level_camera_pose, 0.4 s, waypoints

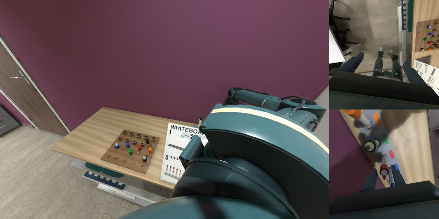R 392 493 546, -1 100 0, -46 0 -89, 39. L -372 185 26, 0 100 0, 61 0 79, 110. Base. Head -52 36. Camera 628, 0 59 81, 100 0 0
R598623387499600500454500411039 L407546257500600500561500579110 B500500500 E500500

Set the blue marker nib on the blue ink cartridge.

R595604386499600500457500410039
